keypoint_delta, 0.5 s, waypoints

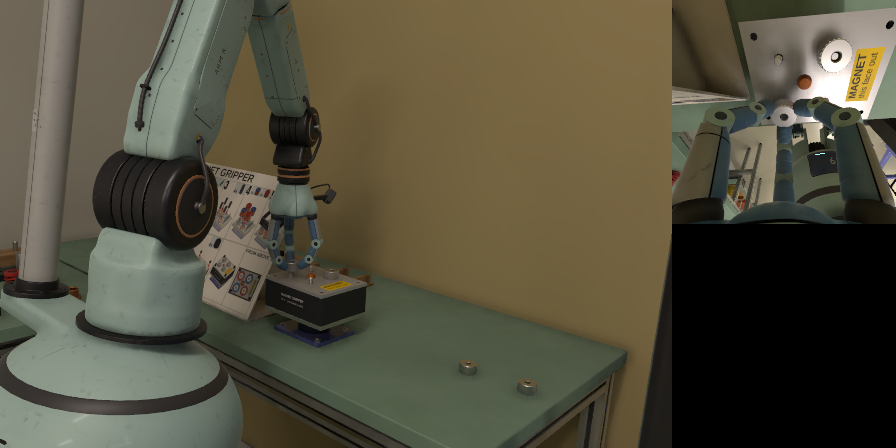R -68 334 1179, 1 100 1, 20 1 -98, 23, tips 0 -20 146, 17 10 146, -16 10 146. Base. Camera 472, 1 22 98, 100 -5 0

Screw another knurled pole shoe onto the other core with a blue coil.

R500487500503501486497501515t500516493i484489490m519489490 B500500500
